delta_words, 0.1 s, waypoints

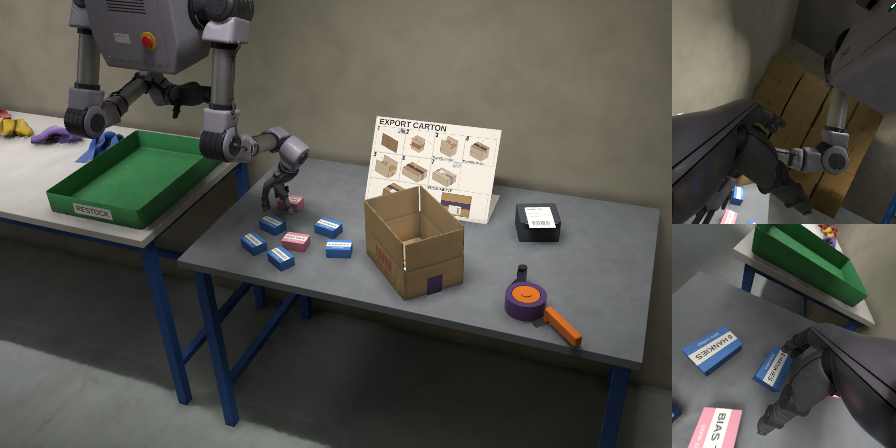R -261 1173 1959, 7 98 -18, -76 17 63, 96, tips 15 -9 124, 26 102 125, 5 103 126, -11 40 66, -27 38 60. L -484 819 1996, 24 18 -95, -89 42 -14, 96, tips 15 12 123, 26 -104 125, 5 -107 125, -16 -107 121, -40 -102 103. Base. Camera 2043, -4 54 84, 100 7 0

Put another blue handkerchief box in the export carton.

R near 1 tipaway 0t500500500i500501500m500500500r500500499l500500500 L right 1 tipaway 0t500500500i500498499m500500500r500501501l500500500 B508528490
